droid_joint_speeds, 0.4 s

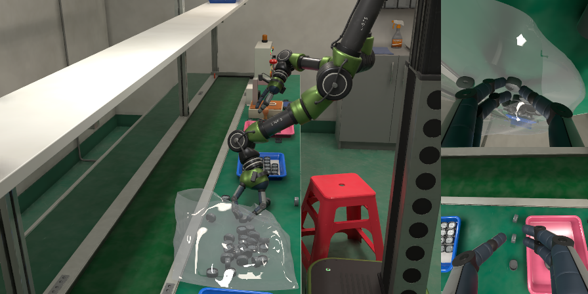R joints 38 -4 92 48 -99 36, 468 -352 152, 52 7 -85, 14 -99 0, 26, tips 0 -22 145, 12 21 147, -12 21 147. L joints 0 13 46 -31 -94 19, 454 360 20, 19 60 -78, -98 10 -16, 15, tips 0 16 144, 12 -21 147, -12 -12 145. Torso joints 776. Base. Camera 304 1668 749, 16 -92 -36, -99 -16 -2

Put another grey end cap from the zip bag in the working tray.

[0.00, 0.00, 0.00, 0.00, 0.00, 0.00, 0.79, 0.000, 0.000, 0.000, 0.000, 0.000, 0.000, 0.000, 0.000, 0.000, -0.06, -0.18, 0.49, 0.01, -0.29, -0.12, 1.00, 0.000, 0.000, 0.000, 0.000, 0.000, 0.000, 0.000, 0.000, 0.000, 0.000, 0.000, 0.000, 0.000]
